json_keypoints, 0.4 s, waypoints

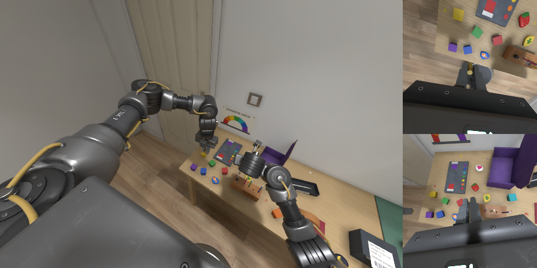R 563 28 267, 64 11 -76, 17 -98 0, 5. L 550 234 232, 0 0 -100, -3 -100 0, 12. Base. Camera 123 38 827, 63 33 -70, 47 -88 0
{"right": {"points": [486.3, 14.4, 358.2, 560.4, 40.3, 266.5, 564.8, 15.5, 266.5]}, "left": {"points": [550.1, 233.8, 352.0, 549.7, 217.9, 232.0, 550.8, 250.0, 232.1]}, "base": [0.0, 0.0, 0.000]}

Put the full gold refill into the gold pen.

{"right": {"points": [486.7, 14.6, 348.0, 560.6, 41.2, 256.2, 565.2, 15.5, 256.2]}, "left": {"points": [550.0, 233.8, 352.1, 549.8, 220.5, 232.1, 550.7, 247.6, 232.1]}}
